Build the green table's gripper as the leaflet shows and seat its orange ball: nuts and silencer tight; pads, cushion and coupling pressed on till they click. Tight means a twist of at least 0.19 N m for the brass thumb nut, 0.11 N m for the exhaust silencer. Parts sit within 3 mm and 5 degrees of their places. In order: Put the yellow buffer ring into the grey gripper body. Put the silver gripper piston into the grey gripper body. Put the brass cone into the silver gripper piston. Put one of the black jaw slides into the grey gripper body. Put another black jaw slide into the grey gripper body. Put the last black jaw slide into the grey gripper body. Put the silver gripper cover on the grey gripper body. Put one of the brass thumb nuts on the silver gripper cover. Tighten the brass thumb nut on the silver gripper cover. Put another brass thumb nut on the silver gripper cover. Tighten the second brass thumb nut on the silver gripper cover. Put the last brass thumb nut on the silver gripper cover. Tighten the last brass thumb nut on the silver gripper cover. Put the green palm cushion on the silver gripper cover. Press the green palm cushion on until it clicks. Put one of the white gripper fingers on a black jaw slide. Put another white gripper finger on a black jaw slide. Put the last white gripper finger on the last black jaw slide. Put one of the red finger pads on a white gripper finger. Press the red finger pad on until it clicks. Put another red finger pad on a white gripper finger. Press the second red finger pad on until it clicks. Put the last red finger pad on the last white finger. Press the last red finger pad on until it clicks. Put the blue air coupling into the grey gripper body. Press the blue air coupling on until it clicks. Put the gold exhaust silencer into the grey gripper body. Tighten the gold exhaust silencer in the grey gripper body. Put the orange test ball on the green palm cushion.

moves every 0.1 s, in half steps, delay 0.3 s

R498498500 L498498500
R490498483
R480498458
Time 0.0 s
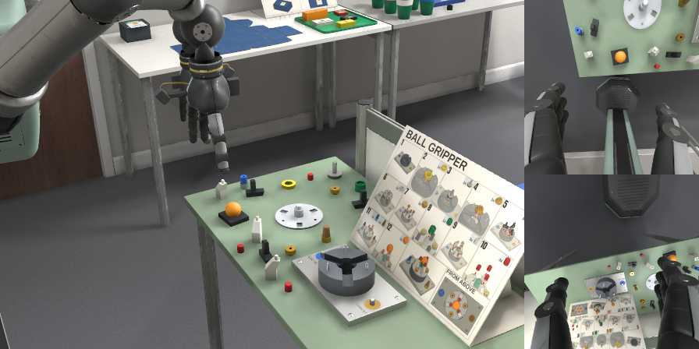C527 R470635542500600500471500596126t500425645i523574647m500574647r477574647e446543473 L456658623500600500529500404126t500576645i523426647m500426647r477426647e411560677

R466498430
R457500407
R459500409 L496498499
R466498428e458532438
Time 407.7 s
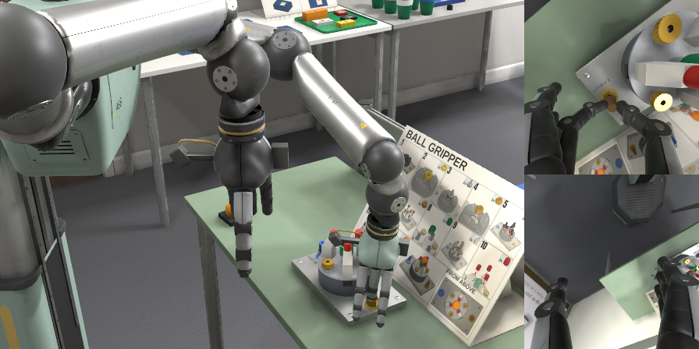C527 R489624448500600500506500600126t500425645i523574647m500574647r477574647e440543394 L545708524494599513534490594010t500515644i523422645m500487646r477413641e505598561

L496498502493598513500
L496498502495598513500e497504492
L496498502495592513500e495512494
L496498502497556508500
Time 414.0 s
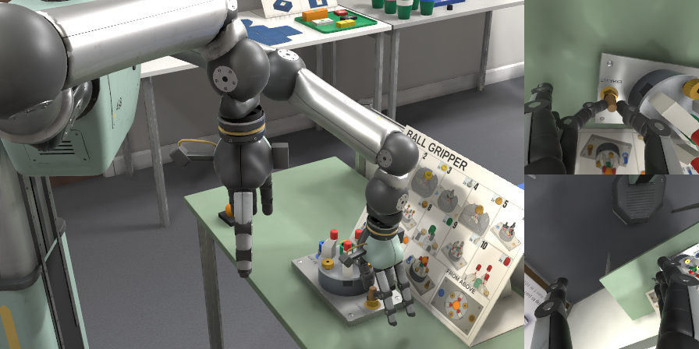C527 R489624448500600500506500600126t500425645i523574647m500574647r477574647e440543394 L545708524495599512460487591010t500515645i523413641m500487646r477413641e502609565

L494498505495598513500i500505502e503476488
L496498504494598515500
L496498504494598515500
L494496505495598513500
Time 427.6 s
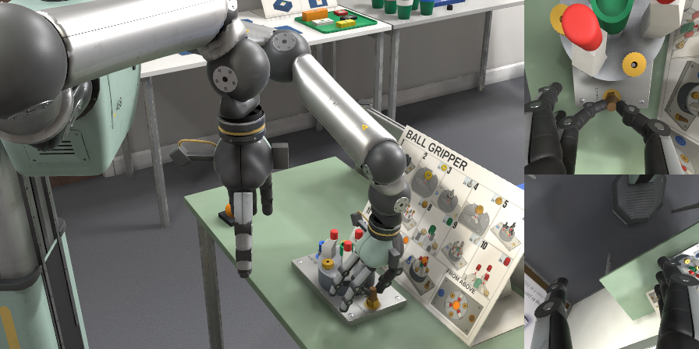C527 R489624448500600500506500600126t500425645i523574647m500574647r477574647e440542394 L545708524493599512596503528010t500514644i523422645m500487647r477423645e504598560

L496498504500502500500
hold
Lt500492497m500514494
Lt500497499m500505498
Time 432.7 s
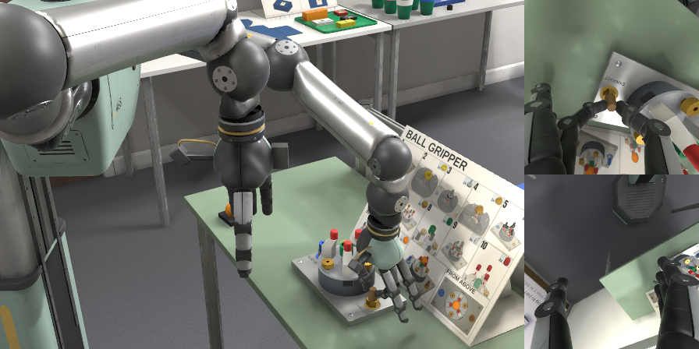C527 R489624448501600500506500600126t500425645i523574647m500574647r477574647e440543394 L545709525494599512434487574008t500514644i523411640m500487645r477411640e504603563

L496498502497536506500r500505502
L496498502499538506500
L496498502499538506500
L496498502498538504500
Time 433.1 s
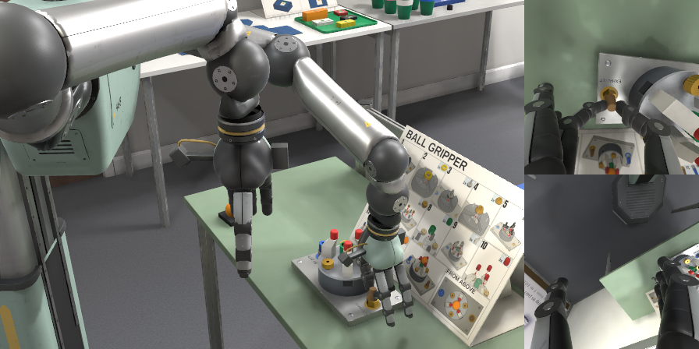C527 R488624448500600500506500600126t500425645i523574647m500574647r477574647e440542394 L545709525494599512458487590008t500514644i523413641m500487645r477417643e504601562

L496498502498538504500
L496498504499538506500
L494498505497536506500
L494498503497534506500
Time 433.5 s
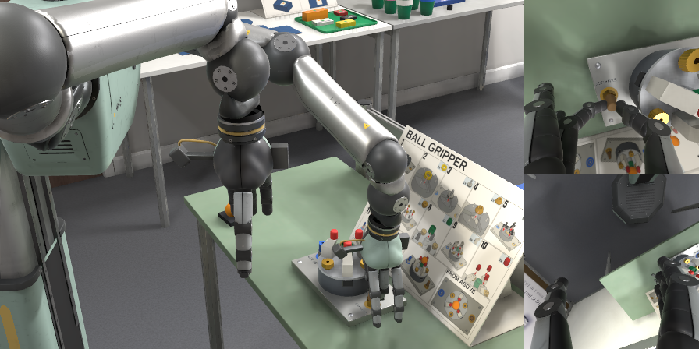C527 R489624448500600500506500600126t500425645i523574647m500574647r477574647e440542394 L545709524494599512486487598008t500514644i523413641m500488645r477422645e504599562

L494498505498528504500
L494498505500518502500
L496498502500496500500
hold
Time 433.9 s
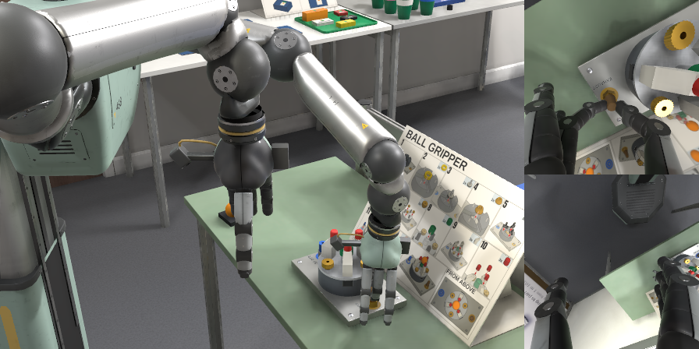C527 R489624448500600500506500600126t500425645i523574647m500574647r477574647e440542394 L546709524494599511514489598008t500513644i523413641m500488645r477422645e505598561

hold
hold
hold
Lt500479489m500532482
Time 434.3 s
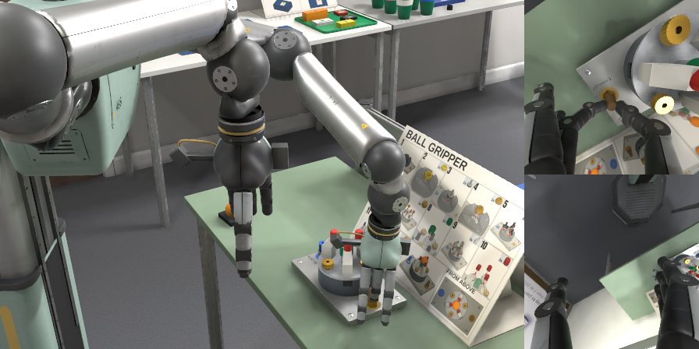C527 R488624448501600500506500600126t500425645i523574647m500574647r477574647e440542394 L546709524494599511517490598008t500513644i523413641m500488645r477422645e505598562

Lt500493497m500512495
L496500502t500501500m500500501
Lm500499500
hold
Lt500500499m500500499
Lt500502500m500498500
Lt500507500i500495497m500493500r500492496
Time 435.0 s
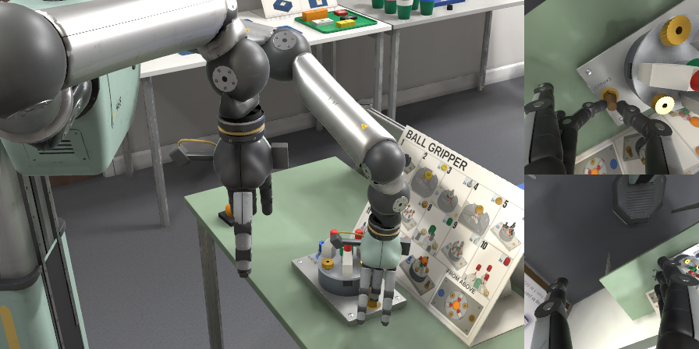C527 R488624448501600500506500600126t500425645i523574647m500574647r477574647e440542394 L546709524494599511517490598012t500516644i523413641m500486646r477422645e504598561

Lt500513500i500492494m500488500r500486493
L498492502t500514500i500489492m500487500r500486492
L498466502t500513501i500490492m500488501r500487491
L498434504t500509501i500492494r500489491
L498404504r500491493
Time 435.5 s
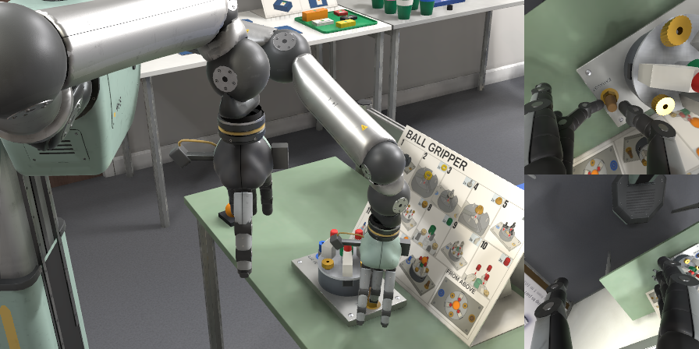C527 R489624448500600500506500600126t500425645i523574647m500574647r477574647e440542394 L545709524494599512517490598025t500521644i523409639m500479646r477415641e504598561

L493386509498500500500t500503500i500497497m500498500
L477390529498502498500e516418569
L458410555498502498500e510430591
L438454581e505456616
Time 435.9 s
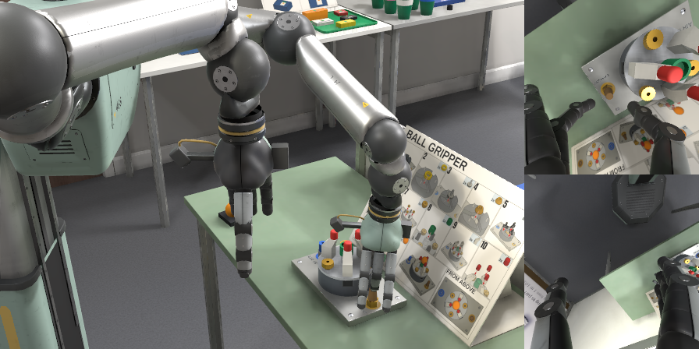C527 R489624448500600500506500600126t500425645i523574647m500574647r477574647e440542394 L546696524494599511517490598048t500534645i523400631m500468647r477400631e507589566

L426496599496502500500e496486625
L421520605496502500500e488504626
L421524603496502500500e480508613
L419526603496502500500e472508610
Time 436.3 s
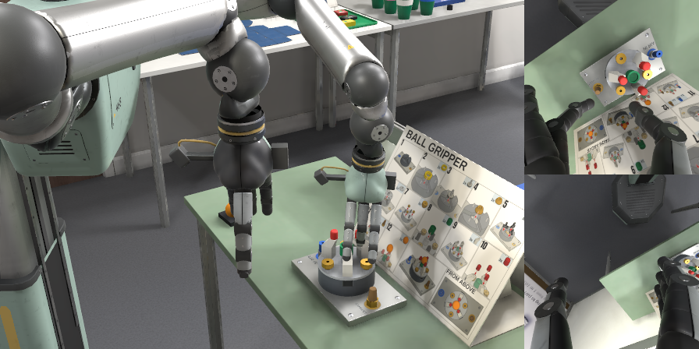C527 R488624448501600500506500600126t500425645i523574647m500574647r477574647e440543394 L538678535496599510518491598051t500535645i523398629m500467647r477397629e510574587

L419526601496502500500
L419526603496502500500
L421526603496502498500
L421526603496502498500
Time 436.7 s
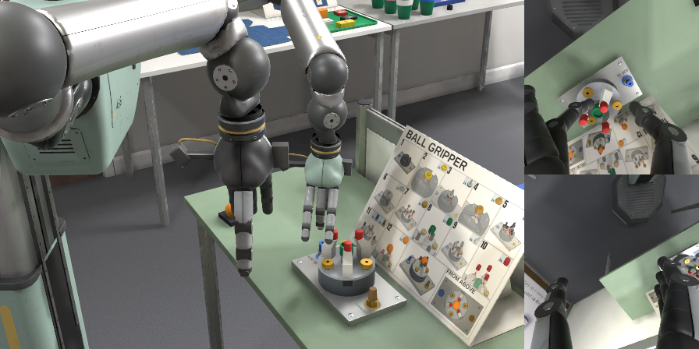C527 R489623448500600500506500600126t500425645i523574647m500574647r477574647e440542393 L521683557497600506520494598051t500535645i523398629m500467647r477398629e505574614

L421526601496502498500
L421526601e403532607
L422524599498502500500e384538601
L423524601498502500500e366534595
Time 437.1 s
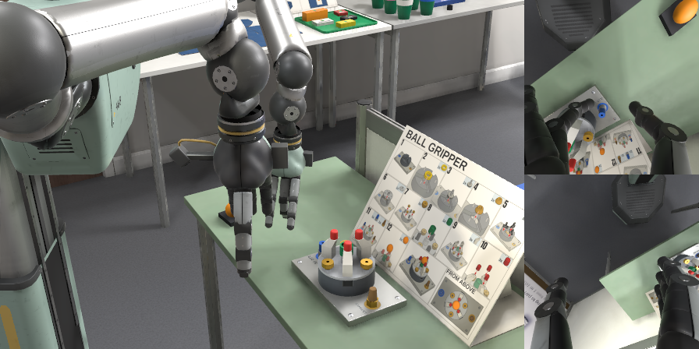C527 R488624449500600500506500600126t500425645i523574647m500574647r477574647e440543393 L504688580498600503521497598051t500535645i523398629m500467647r477398629e492578639

L424524599498502498500e354524580
L426526593
L435528584500500498500
L456534557
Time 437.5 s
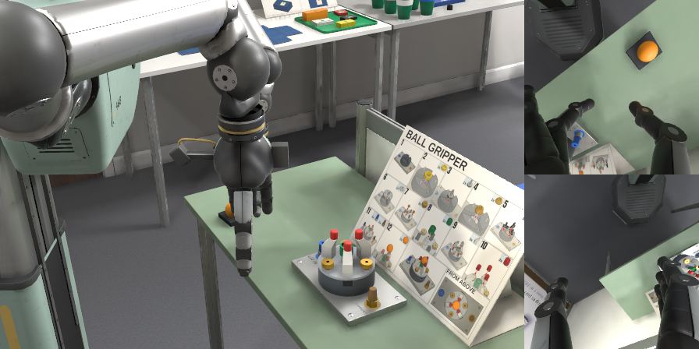C527 R489623449501600500506500600126t500425645i523574647m500574647r477574647e440542393 L487694602499600501523499597051t500535645i523398629m500467647r477398629e466585662

L477536529500500500500
L493522509
hold
L498498500
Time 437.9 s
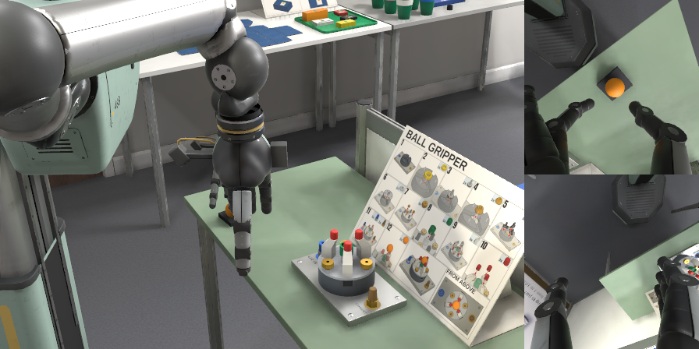C527 R488623449501600500506500600126t500425645i523574647m500574647r477574647e440543394 L473701620500600500523500597051t500535645i523398629m500467647r477398629e440586671

L496498500
L498502498
L498520496
L500538496
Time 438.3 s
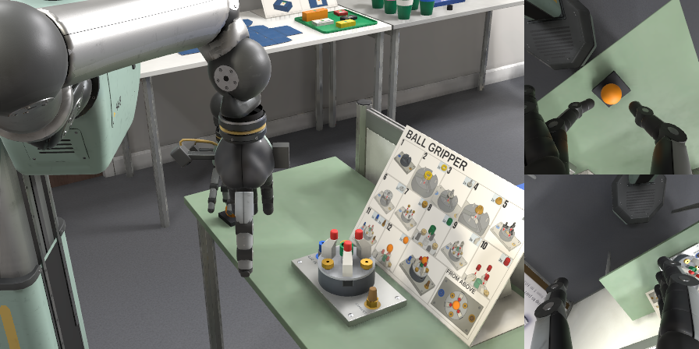C527 R489624449500600500506500600126t500425645i523574647m500574647r477574647e440542394 L472704621500600500523500597051t500535645i523398629m500467647r477398629e440587671

L500544498498500500500
L498538500e513518494
L496522500e504514498
hold
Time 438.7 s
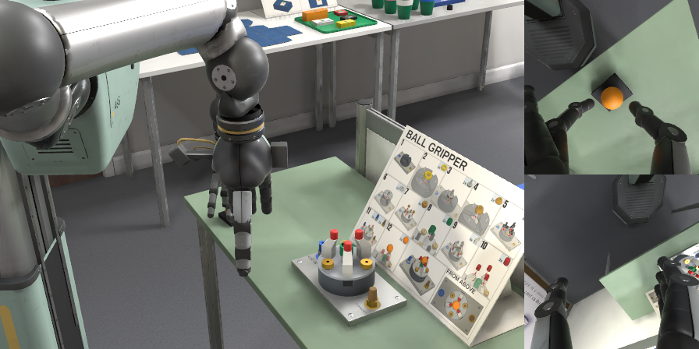C527 R488623449501600500506500600126t500425645i523574647m500574647r477574647e440542394 L472709621500600501523500597051t500535645i523398629m500467647r477398629e443588671

hold
hold
hold
hold
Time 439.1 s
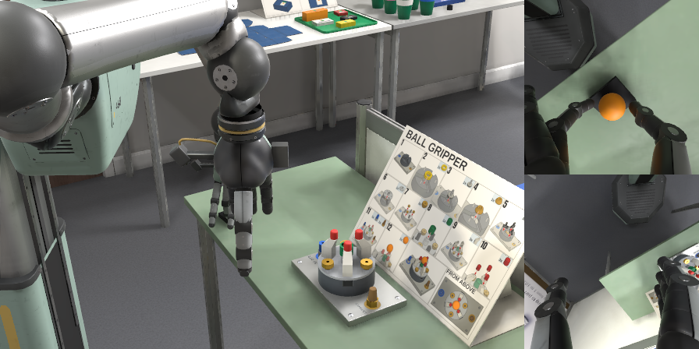C527 R489623449501600500506500600126t500425645i523574647m500574647r477574647e440543394 L472714621500600500523500597051t500535645i523398629m500467647r477398629e445591670

L500500498
L500500496
hold
hold
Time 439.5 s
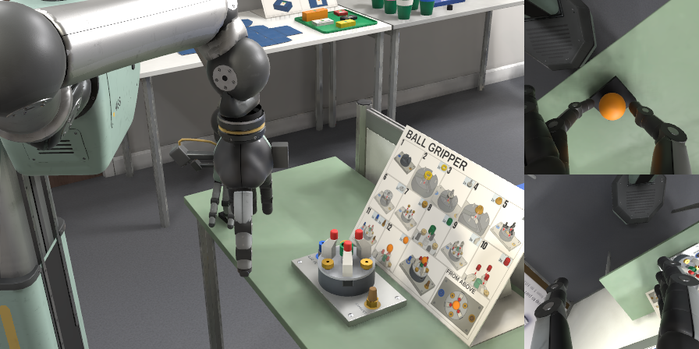C527 R489624449500600500506500600126t500425645i523574647m500574647r477574647e440543394 L472714621500600500523500597051t500535645i523398629m500467647r477398629e445591670

hold
Lt500496500m500504500
Lt500495500m500505500
Lt500495500m500505500
Lt500495500m500505500
Lt500495500m500505500
